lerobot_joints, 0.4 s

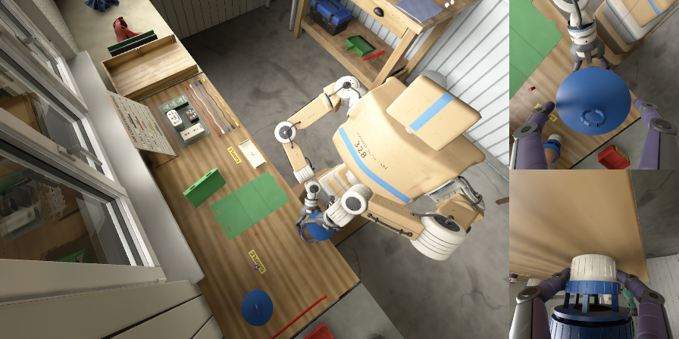R joints 70 11 -113 95 -8 -35 -4, 399 81 23, 42 64 -64, -84 54 0, 60, tips 0 -40 146, 0 37 147. L joints 124 1 -112 85 -71 34 132, 403 86 230, 0 0 -100, -75 66 0, 122, tips 0 70 146, 0 -69 146. Torso joints 465. Base. Camera 720 77 1168, -23 -33 -92, -84 55 1
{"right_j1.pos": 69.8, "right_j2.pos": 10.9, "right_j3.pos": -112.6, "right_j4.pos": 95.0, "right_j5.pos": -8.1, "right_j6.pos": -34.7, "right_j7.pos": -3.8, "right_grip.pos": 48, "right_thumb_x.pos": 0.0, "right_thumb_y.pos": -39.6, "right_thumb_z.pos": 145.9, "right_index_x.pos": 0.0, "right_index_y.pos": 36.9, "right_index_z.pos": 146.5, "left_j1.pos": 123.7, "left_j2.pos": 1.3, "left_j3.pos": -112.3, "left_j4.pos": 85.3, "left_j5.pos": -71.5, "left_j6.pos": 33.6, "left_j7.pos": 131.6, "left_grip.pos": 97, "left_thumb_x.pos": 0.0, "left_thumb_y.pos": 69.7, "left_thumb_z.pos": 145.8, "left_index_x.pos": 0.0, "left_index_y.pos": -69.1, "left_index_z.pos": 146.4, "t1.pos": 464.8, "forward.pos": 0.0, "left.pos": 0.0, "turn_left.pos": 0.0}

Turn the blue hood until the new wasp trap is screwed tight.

{"right_j1.pos": 69.8, "right_j2.pos": 10.9, "right_j3.pos": -112.5, "right_j4.pos": 95.1, "right_j5.pos": -8.2, "right_j6.pos": -34.8, "right_j7.pos": -3.7, "right_grip.pos": 36, "right_thumb_x.pos": 0.0, "right_thumb_y.pos": -22.2, "right_thumb_z.pos": 143.0, "right_index_x.pos": 0.0, "right_index_y.pos": 10.0, "right_index_z.pos": 140.3, "left_j1.pos": 124.7, "left_j2.pos": 0.9, "left_j3.pos": -113.6, "left_j4.pos": 85.5, "left_j5.pos": -70.0, "left_j6.pos": 34.6, "left_j7.pos": 145.8, "left_grip.pos": 85, "left_thumb_x.pos": 0.0, "left_thumb_y.pos": 62.6, "left_thumb_z.pos": 145.9, "left_index_x.pos": 0.0, "left_index_y.pos": -59.7, "left_index_z.pos": 146.6, "t1.pos": 464.3, "forward.pos": -0.1, "left.pos": 0.1, "turn_left.pos": 0.0}
